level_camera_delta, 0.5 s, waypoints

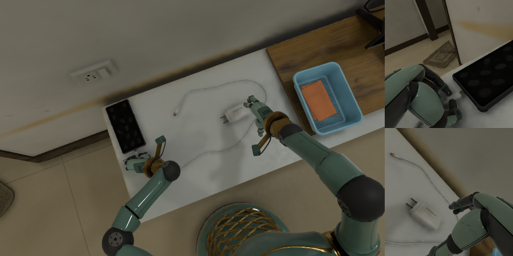R 174 818 209, 0 100 0, -36 0 93, 81, tips 13 -10 103, 18 89 104, 3 90 105. L -188 919 111, -15 89 44, 95 1 31, 3, tips 15 -27 90, 15 -47 91, 6 -38 54. Camera 917, -1 98 22, 100 1 0

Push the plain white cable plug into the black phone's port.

R500500500500500500500 L499499500500500500497t500498499i501503498m500501501
